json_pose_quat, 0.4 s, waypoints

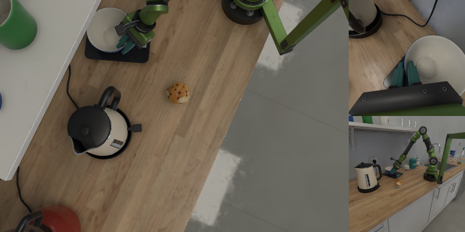R 455 29 68, 60 8 -80, 36 -92 18, 13. Camera 429 404 1081, -5 -10 -99, -93 36 1
{"arm": {"position": [0.455, 0.029, 0.068], "rotation": [0.027, 0.926, 0.202, 0.318], "gripper": 0.013}}

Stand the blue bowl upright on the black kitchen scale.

{"arm": {"rotation": [0.030, 0.925, 0.203, 0.319], "gripper": 0.036}}
